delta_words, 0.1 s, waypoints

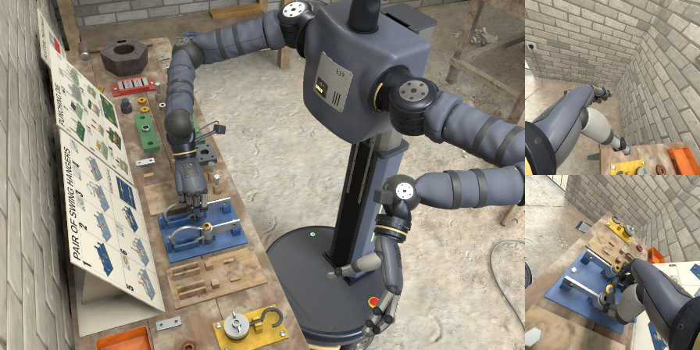R -138 956 884, -1 100 -1, 34 0 -94, 7, tips 18 31 106, 18 62 108, 6 44 64, -10 42 58, -21 41 53. L 182 778 488, -73 61 -31, -49 -15 86, 96, tips 15 12 123, 21 -106 124, 4 -106 125, -13 -107 122, -28 -104 102. Base. Camera 1025, 2 69 72, 100 -3 0

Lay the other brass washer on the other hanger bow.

R left 8 down 4 away 13 cw 1 close 7t500502498i501495498m500500500r500500500l501499500 L right 0 cw 1 B500500500
